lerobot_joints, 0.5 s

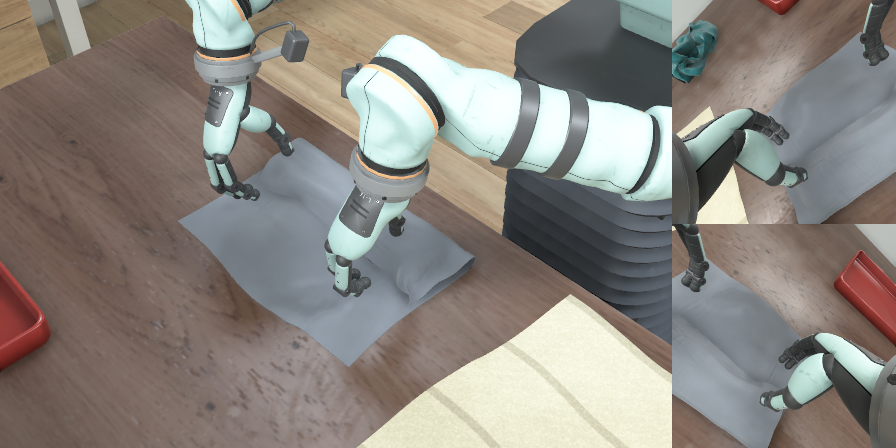R joints 85 32 -33 68 103 -127 90, 641 -99 51, -46 14 -87, 88 0 -47, 46, tips 13 10 105, 18 69 105, 3 69 105. L joints 89 32 -41 66 104 -120 90, 641 72 48, -46 -14 -88, -88 -1 47, 46, tips 13 -10 104, 17 -69 105, 4 -69 105. Torso joints 120. Base. Camera 1014 500 629, -44 -57 -69, -75 65 -6
{"right_j1.pos": 85.1, "right_j2.pos": 31.6, "right_j3.pos": -33.2, "right_j4.pos": 68.2, "right_j5.pos": 102.8, "right_j6.pos": -126.9, "right_j7.pos": 89.7, "right_grip.pos": 58, "right_thumb_x.pos": 12.7, "right_thumb_y.pos": 9.6, "right_thumb_z.pos": 104.7, "right_index_x.pos": 17.6, "right_index_y.pos": 68.7, "right_index_z.pos": 105.3, "right_middle_x.pos": 3.5, "right_middle_y.pos": 68.7, "right_middle_z.pos": 105.4, "left_j1.pos": 89.0, "left_j2.pos": 31.6, "left_j3.pos": -41.5, "left_j4.pos": 66.5, "left_j5.pos": 104.1, "left_j6.pos": -119.9, "left_j7.pos": 89.7, "left_grip.pos": 57, "left_thumb_x.pos": 12.7, "left_thumb_y.pos": -10.2, "left_thumb_z.pos": 104.4, "left_index_x.pos": 17.5, "left_index_y.pos": -68.6, "left_index_z.pos": 105.5, "left_middle_x.pos": 3.6, "left_middle_y.pos": -68.7, "left_middle_z.pos": 105.2, "t1.pos": 120.4, "forward.pos": 0.0, "left.pos": 0.0, "turn_left.pos": 0.0}

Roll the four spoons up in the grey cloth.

{"right_j1.pos": 81.2, "right_j2.pos": 32.2, "right_j3.pos": -33.4, "right_j4.pos": 75.5, "right_j5.pos": 81.9, "right_j6.pos": -114.0, "right_j7.pos": 80.5, "right_grip.pos": 57, "right_thumb_x.pos": 12.8, "right_thumb_y.pos": 9.7, "right_thumb_z.pos": 103.8, "right_index_x.pos": 17.6, "right_index_y.pos": 69.1, "right_index_z.pos": 105.3, "right_middle_x.pos": 3.7, "right_middle_y.pos": 68.8, "right_middle_z.pos": 105.6, "left_j1.pos": 85.5, "left_j2.pos": 33.2, "left_j3.pos": -42.5, "left_j4.pos": 74.7, "left_j5.pos": 84.2, "left_j6.pos": -108.9, "left_j7.pos": 84.0, "left_grip.pos": 57, "left_thumb_x.pos": 12.7, "left_thumb_y.pos": -9.5, "left_thumb_z.pos": 104.4, "left_index_x.pos": 17.5, "left_index_y.pos": -68.3, "left_index_z.pos": 105.4, "left_middle_x.pos": 3.5, "left_middle_y.pos": -69.3, "left_middle_z.pos": 105.2, "t1.pos": 120.3, "forward.pos": 0.0, "left.pos": 0.0, "turn_left.pos": 0.0}
